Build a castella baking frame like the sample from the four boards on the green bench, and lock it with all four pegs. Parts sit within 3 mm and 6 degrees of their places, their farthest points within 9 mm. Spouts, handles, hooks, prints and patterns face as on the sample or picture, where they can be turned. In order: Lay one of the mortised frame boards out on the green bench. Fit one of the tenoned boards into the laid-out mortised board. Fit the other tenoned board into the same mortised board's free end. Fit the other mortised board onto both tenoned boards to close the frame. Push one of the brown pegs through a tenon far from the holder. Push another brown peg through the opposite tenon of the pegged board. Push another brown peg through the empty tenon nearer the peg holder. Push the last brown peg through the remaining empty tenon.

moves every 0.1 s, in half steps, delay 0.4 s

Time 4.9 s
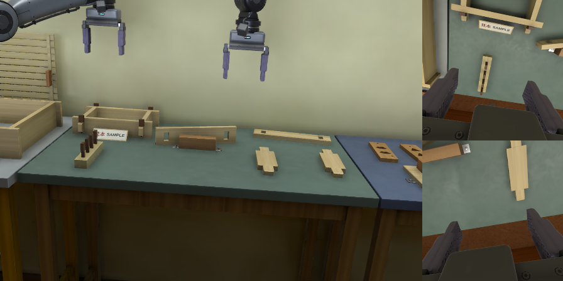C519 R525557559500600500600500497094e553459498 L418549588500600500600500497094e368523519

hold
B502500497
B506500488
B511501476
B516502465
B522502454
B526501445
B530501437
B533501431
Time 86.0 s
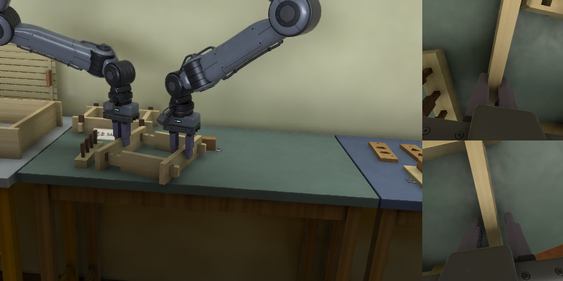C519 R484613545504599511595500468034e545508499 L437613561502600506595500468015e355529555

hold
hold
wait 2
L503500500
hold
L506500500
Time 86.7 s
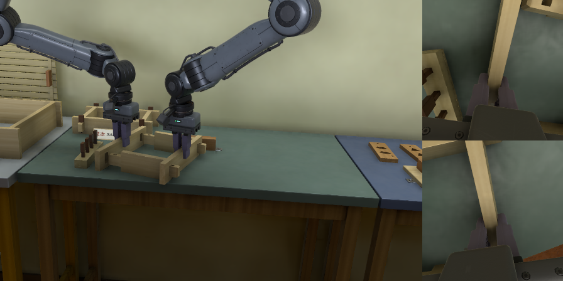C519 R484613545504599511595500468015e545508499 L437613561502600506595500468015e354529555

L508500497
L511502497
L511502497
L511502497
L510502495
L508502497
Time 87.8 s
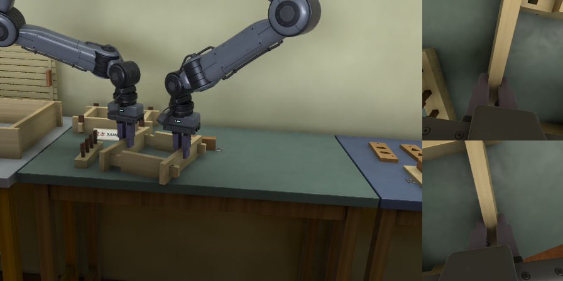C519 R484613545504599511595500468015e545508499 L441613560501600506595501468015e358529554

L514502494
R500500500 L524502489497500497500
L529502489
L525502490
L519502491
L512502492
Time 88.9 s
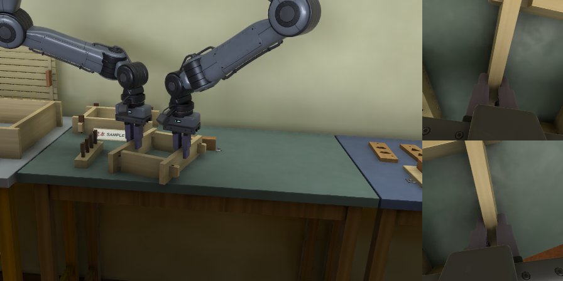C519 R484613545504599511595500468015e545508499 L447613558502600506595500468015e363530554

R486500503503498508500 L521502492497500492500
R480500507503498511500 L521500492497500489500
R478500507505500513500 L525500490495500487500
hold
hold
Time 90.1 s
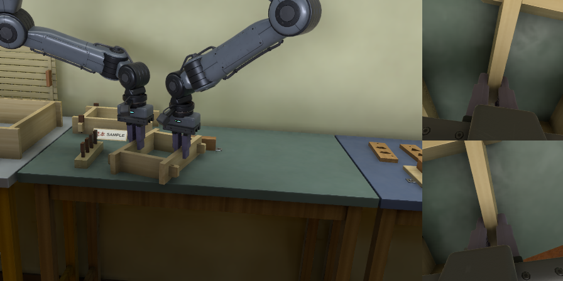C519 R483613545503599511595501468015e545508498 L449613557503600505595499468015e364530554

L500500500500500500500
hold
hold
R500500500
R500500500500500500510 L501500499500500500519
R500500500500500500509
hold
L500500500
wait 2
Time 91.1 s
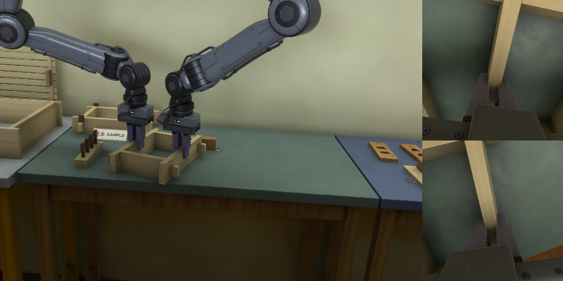C519 R484613545503599511595501468015e545508498 L449613557502600505595500468015e365530553

R501496499 L500498500
R500488497 L501488499
R498476496 L501476499
R496462496 L497462497
R486454495500498500500 L489454503
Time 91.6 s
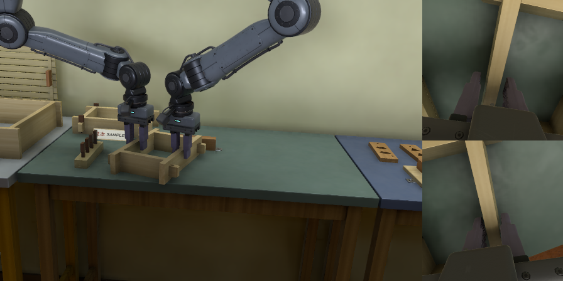C519 R483613545503599511595501468024e545508498 L449613557502600505595499468034e365530553

R466458493499496501500 L474456517500496503500
R442468493497492500500 L453466530500494508500
R416482494496490499500 L433478544500492511500
R399492495494488500500 L420488554501492514500
R391498495496486502500 L415494560501492514500
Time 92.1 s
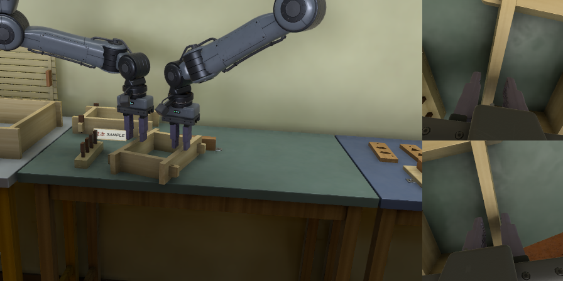C519 R482605544503599511595501468024e548505498 L448605557503600505595499468034e362531548

R391500492494486500500 L415494560501490514500
R389500494494486500500 L415492560502490515500
R386498491494486500500 L415492560502490515500e499500480
R389498491494486500500 L415492560501490514500
R393498492494488500500 L419494559501490514500
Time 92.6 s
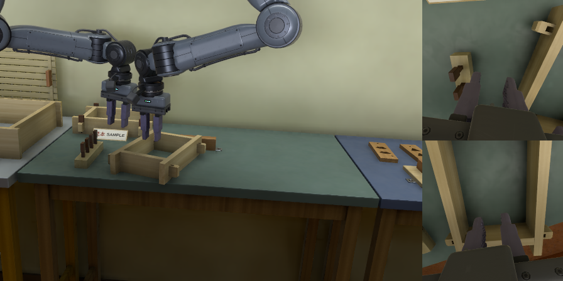C519 R459600541501600508598501478024e537518510 L430599569493600505596508475034e356532536

R400498490496488502500 L423494554501492514500
R415498492496488502500 L434494545500494511500
R439498496496492502500 L455496532500494508500
R464500497497496500500 L472498518
R487500499 L491498510
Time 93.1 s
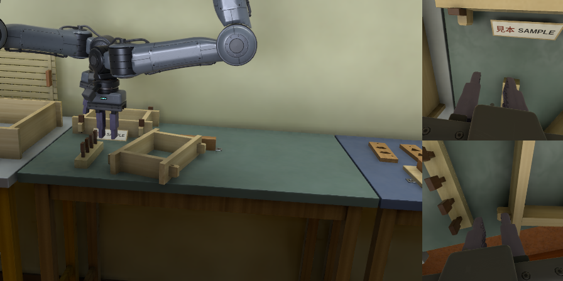C519 R432600539501600503599500490024e513530522 L409597584480598504596520483034e355531530

L497498503501500501500
hold
hold
R500504500
R500510500
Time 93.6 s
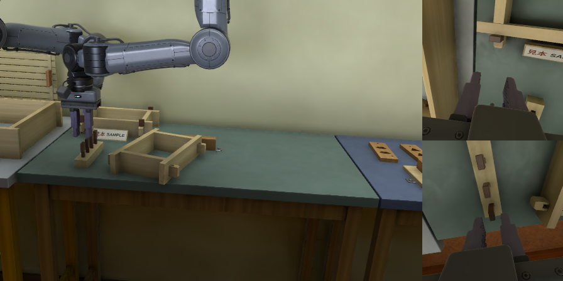C519 R414600538501600500600499497024e500532523 L395596593473596503595528488034e355531530

R499516499
R499520499
R500522500
R501520501
R500516500
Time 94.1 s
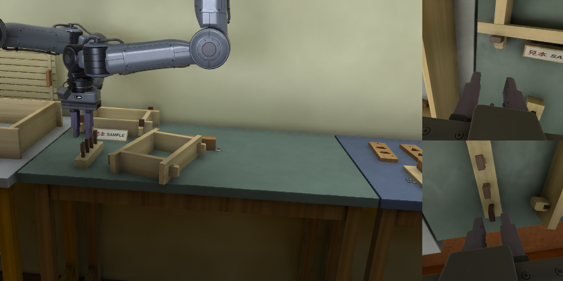C519 R415601538500600500600500497024e500532522 L395596593472596503595528488034e354531530

R499510501
R500506500
hold
R500500500
hold
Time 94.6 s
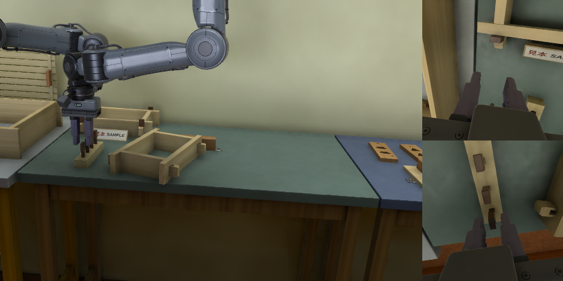C519 R414606538500600500600500497024e498532519 L395596593472596503595528488034e354531530

hold
hold
R500500500500500500476
hold
hold
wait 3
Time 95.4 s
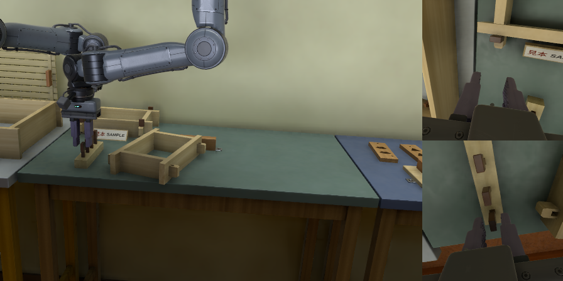C519 R414607538500600500600500497024e498532519 L395596593472596503595528488034e354531530

R500496500
R500488500
R500476500
R501466501
R506456500500502500500
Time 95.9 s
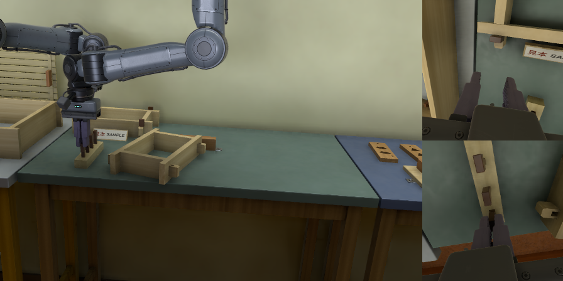C519 R414607538500600500600500497008e498532519 L395596593472596503595528488034e354531530

R515448495
R531450490500504500500
R550460486500506500500
R570470480500508500500
R588480475499512499500
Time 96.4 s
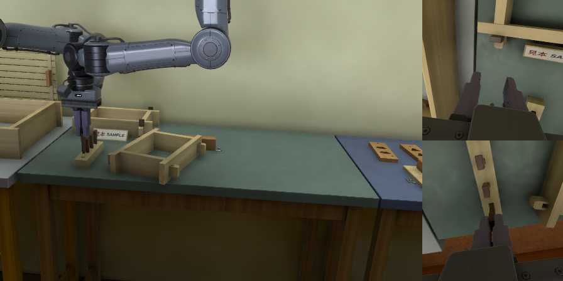C519 R415598538500600501600500496008e501532523 L395596593472596503595528488034e354531530

R599488472499514499500
R603492470500514500500
R603496470501514499500
R603498470501514499500
R603504470500512500500 L500500500
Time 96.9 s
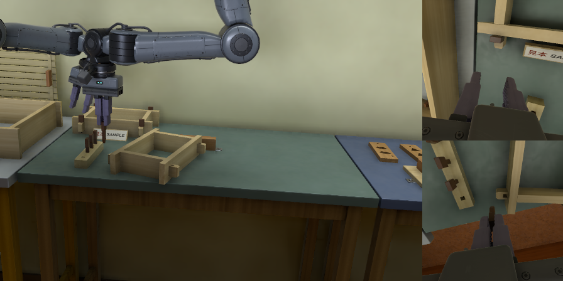C519 R433589533500600500599500488008e517529531 L395596593472596503595528488034e354531530

R602510469500512500500
R592516470500512500500
R576518480500510500500
R559516483500508500500
R538512491
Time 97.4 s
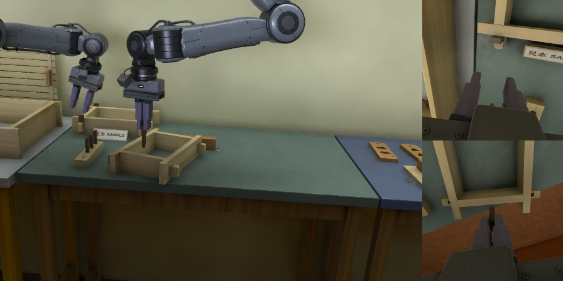C519 R462588525500600501597500476008e543516530 L395596593472596503595528488034e354531530

R521508498500502500500
hold
R501500499
hold
R500500500
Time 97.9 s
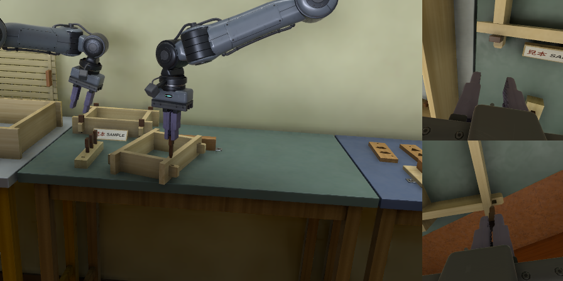C519 R478592520500600501595500469008e558500514 L395596593472596503595528488034e354531530

R500502500
R500506500
R500510500
R500514500
R500518500
R500522500
R500526500
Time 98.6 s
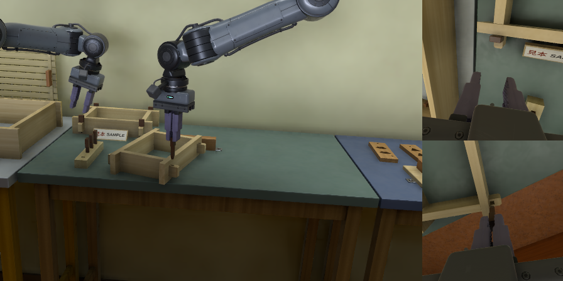C519 R479593520500600501595500468008e558499513 L395596593472596503595528488034e354531530

R500526500
R500528500
R500534500
R500538500
R501536499
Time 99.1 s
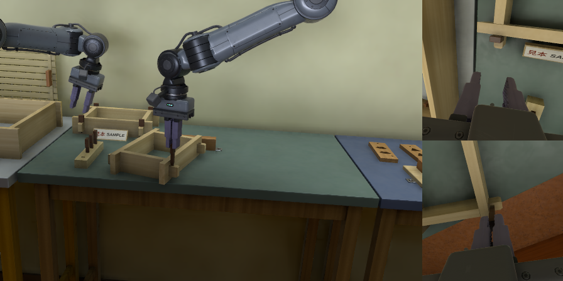C519 R479598520500600501595500468008e557501512 L395596593472596503595528488034e354531530

R501530499
R500522500 L500500500
hold
R500508500
R500506500
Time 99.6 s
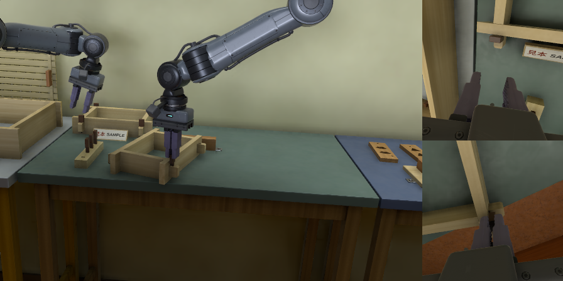C519 R479605520500600501595500468008e555503511 L395596593472596503595528488034e354531530

R500502500
hold
hold
R500500500
hold
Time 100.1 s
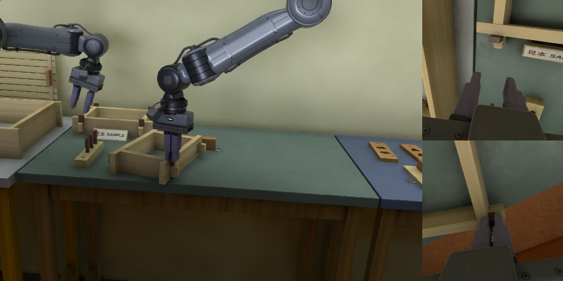C519 R479607520500600501595500468008e554504511 L396596593472596503595528488034e354531531

hold
hold
R500500500500500500516
hold
hold
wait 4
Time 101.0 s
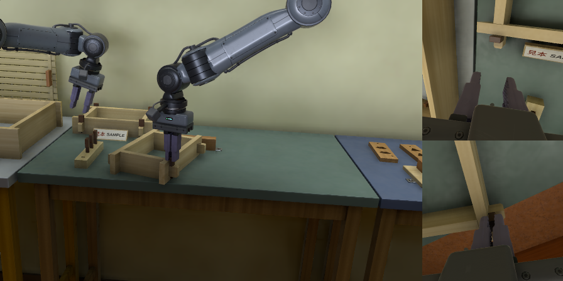C519 R479607520500600501595500468008e554504511 L395596593472596503595528488034e354531530

R500494500
R500488500
R492482503
R478476509500498500500
R458476519500494500500
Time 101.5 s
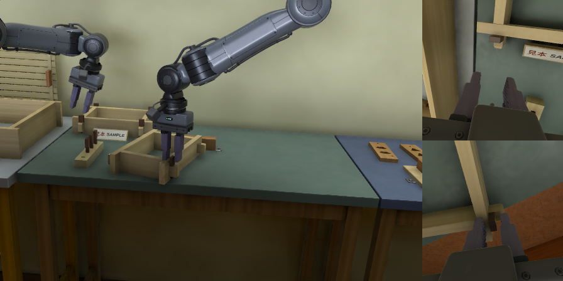C519 R479607520500600501595500468024e554504511 L395596593472596503595528488034e354531530

R442478525500492500500
R422486535500490500500
R408494541500488500500
R400500544500488500500
R400500544500486500500
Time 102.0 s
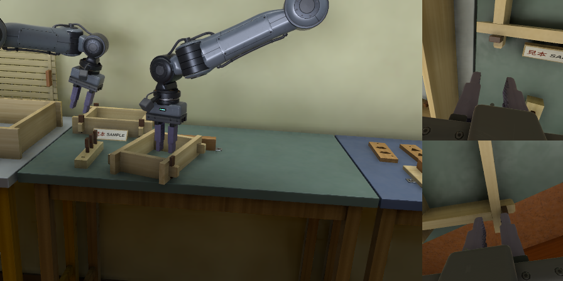C519 R472601523500600501596500471024e553505512 L396596593472596503595528488034e354531531

R400500544500486500500
R400500544500488500500
R400500544500488500500
R403500544500486500500
R414500538500488500500
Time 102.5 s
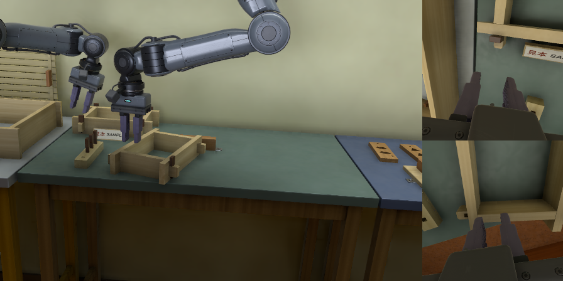C519 R449600533500600501598500481024e534521517 L395596593472596503595528488034e354531531

R429500530499490501500
R450500522499494501500
R468500514500496500500
R485500508
R494500503
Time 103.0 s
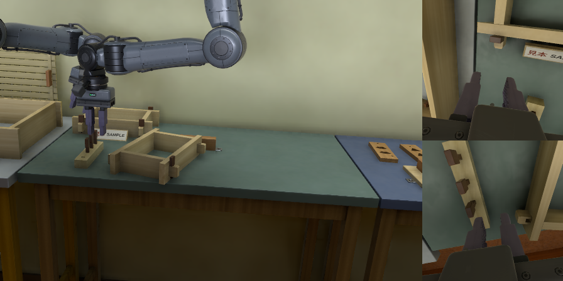C519 R423600544501600501600499493024e509531522 L395596593472596503595528488034e354531531

hold
hold
R500504500
R500510500
R500516500
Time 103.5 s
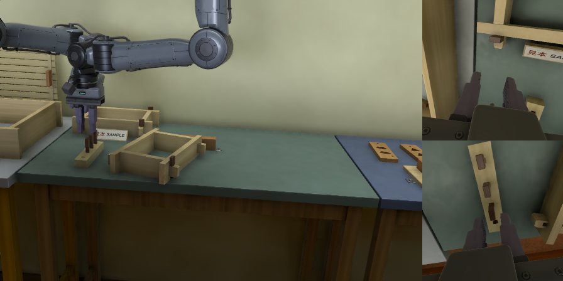C519 R415600548501600500600499497024e500532523 L395596593472596503595528488034e354531531

R500520500
R500522500
R499520501
R499516501
R500510500
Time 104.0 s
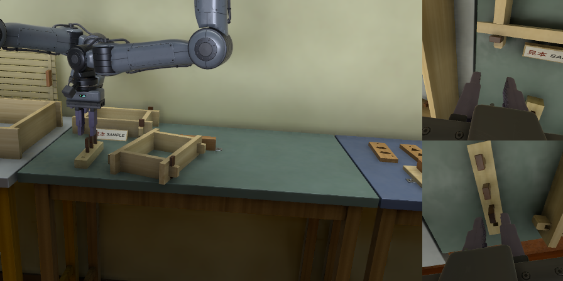C519 R415602548500600500600500497024e500532523 L395596593472596503595528488034e354531531

R501506499
hold
hold
hold
R500500500500500500476
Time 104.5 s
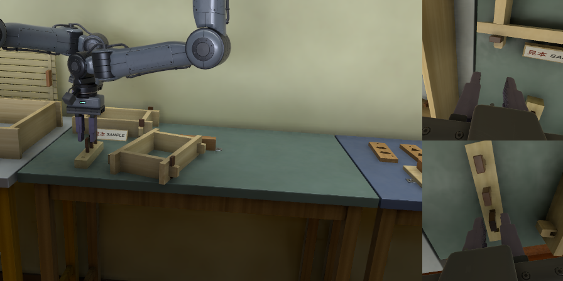C519 R415607548500600500600500497024e499532522 L395596593472596503595528488034e354531531

hold
hold
hold
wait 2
R500494500
R500486500
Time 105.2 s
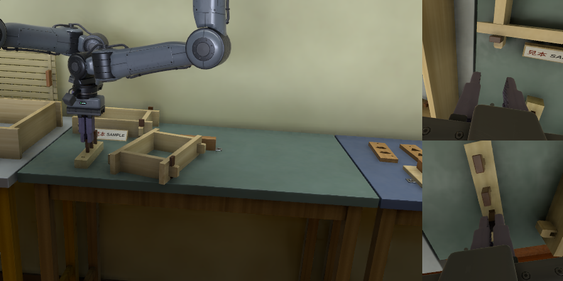C519 R415607548500600500600500497008e499532522 L395596593472596503595528488034e354531531

R500476500
R501462499
R511454494500504500500
R525454485500510500500
R546462474500516500500
R564474463500522500500
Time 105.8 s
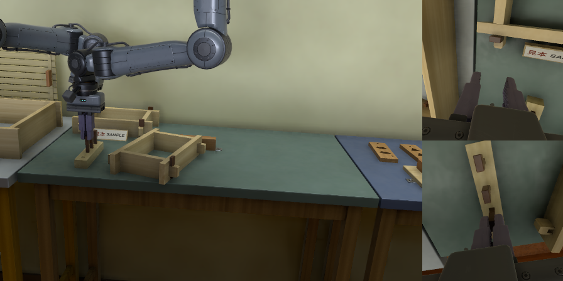C519 R415604548500600500600500497008e500532522 L395596593472596503595528488034e354531531

R572486457501526499500
R570494456501526499500
R558498466500522500500
R540500477499516499500
R522500485499508499500
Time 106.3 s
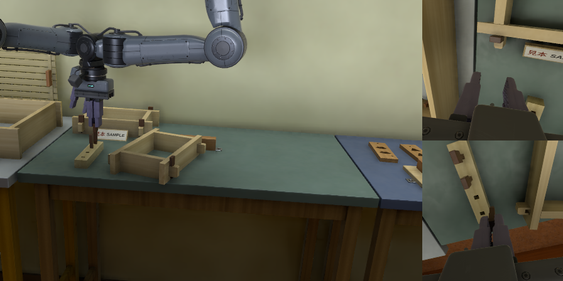C519 R424593542500600500599500485008e512530523 L395596593472596503595528488034e354531530

R507500495500502500500
hold
R500500500
hold
hold
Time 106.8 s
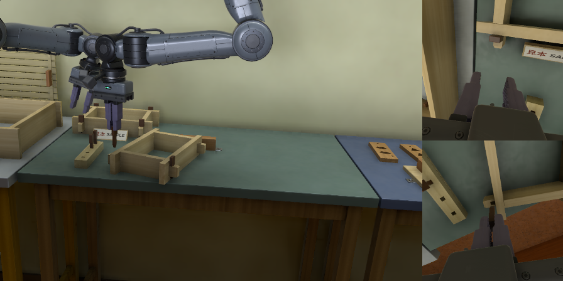C519 R438592534501600500595500468008e525526524 L395596593472596503595528488034e354531530

R500504500
R500508500
R499514499
R499518499499500501500
R500522500
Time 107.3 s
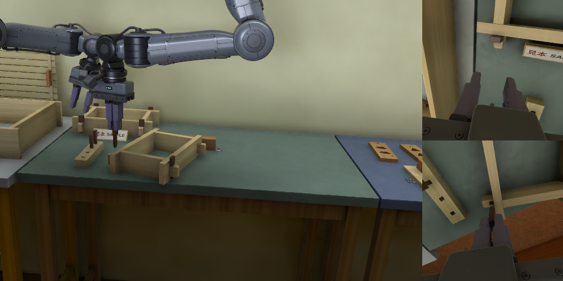C519 R438592534501600501595500468008e526526525 L395596593472596503595528488034e354531531

R501524499
R500524500
R499526501
R500532500499500499500
R501536499
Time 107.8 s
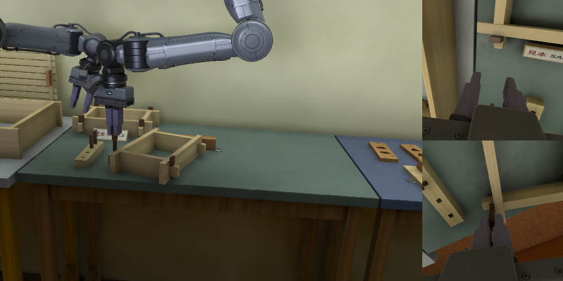C519 R438596534500600500595500468008e525526521 L395596593472596503595528488034e354531531

R501534499e494502492
R501532499e496502496
R501526499e494502489
R503518497
R504510498
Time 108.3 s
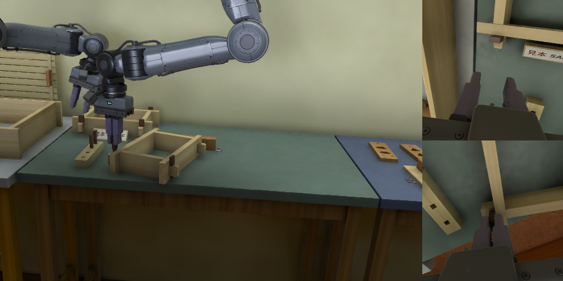C519 R437603534500600500595499468008e522527517 L395596593472596503595528488034e354531531

R504506498
R504504498
R504502498
hold
hold
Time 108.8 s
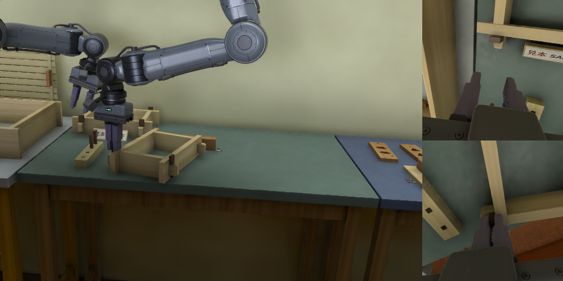C519 R437607534500600500595500468008e522527516 L395596593472596503595528488034e354531530

R500500500500500500500
hold
hold
hold
R500500500500500500516
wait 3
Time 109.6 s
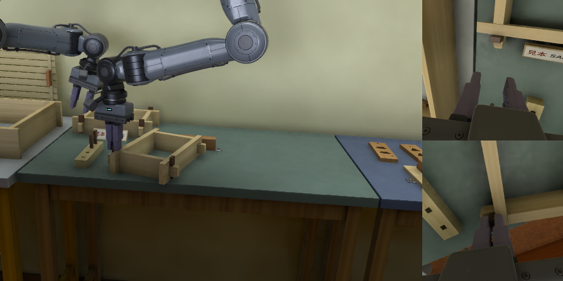C519 R437607534500600500595500468008e522527516 L395596593472596503595528488034e355531530

hold
R500494500 L497500503
R500488500 L493500507
R493482507500498500500 L491498513503500500500
R484478518500494500500 L487496520
R469476531500488500500 L483494525503500500500
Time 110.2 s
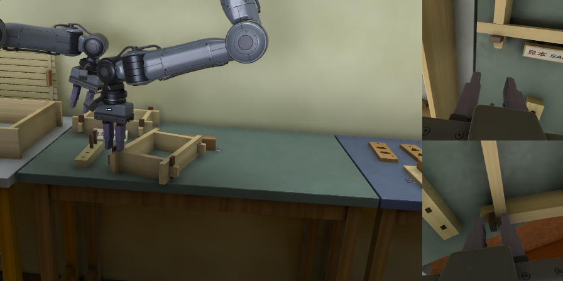C519 R437607534500600500595500468024e522527516 L395596593472596503595528488034e355531530

R459478544500484500500 L481494526503500500500
R444486558500480500500 L483496522503500500500
R436494566500476500500 L485498519503500500500
R438498565500476500500 L489498512
R447500555500480500500
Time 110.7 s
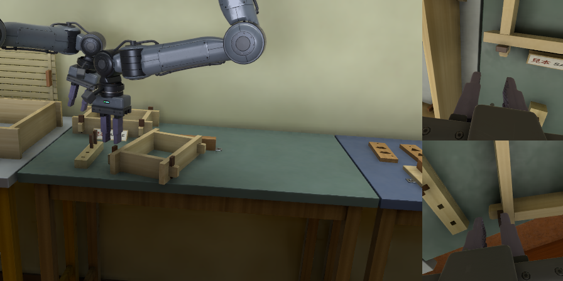C519 R434602538500600500596500473024e520528518 L392596597472596505595528488034e353531532

R462500538501486501500 L500500500
R477500525501490501500
R489500515
hold
hold
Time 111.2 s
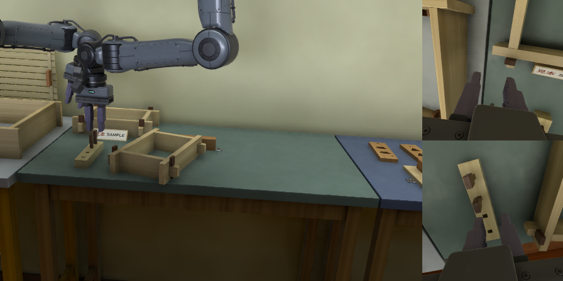C519 R418600554500600500600500492024e502532521 L389595601472596507595528489034e352531534

R500504497
R499510499
R499516501
R499520501
R500520500
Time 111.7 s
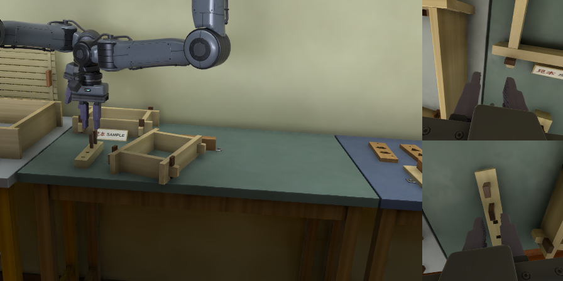C519 R415600557500600500600500497024e498533523 L389595601472596507595528489034e352531534

R500520500
R500516500
R500512500
R500506500
hold
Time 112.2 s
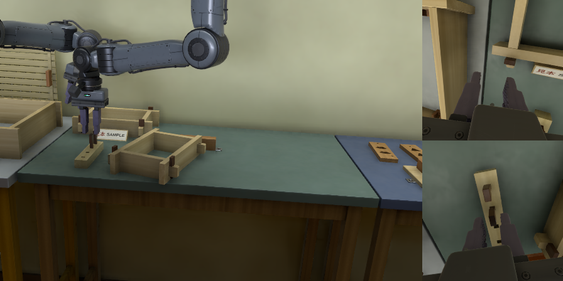C519 R415604558500600500600500497024e497533523 L389595601472596507595528489034e352531534

hold
R500500500500500500476
hold
hold
hold
hold
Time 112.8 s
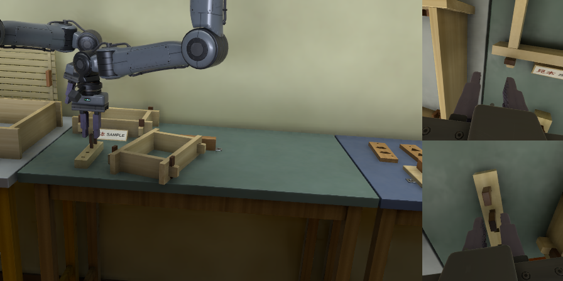C519 R415607558500600500600500497024e497533523 L389595601472596507595528489034e352531534

hold
R500496500
R500490500
R501478501
R501466501
R509460505501502499500
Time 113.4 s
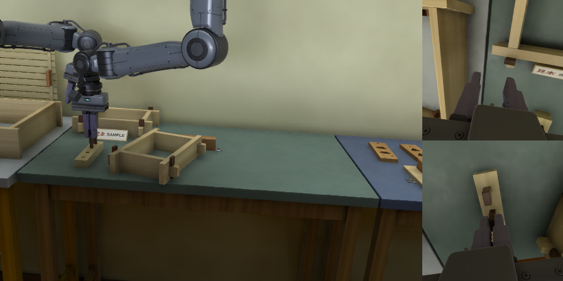C519 R415607558500600500600500497008e497533523 L389595601472596507595528489034e352531534

R520458513501504499500
R539462525500508500500 L501500501
R555470534499512499500
R570480542499514499500
R582490553500518500500
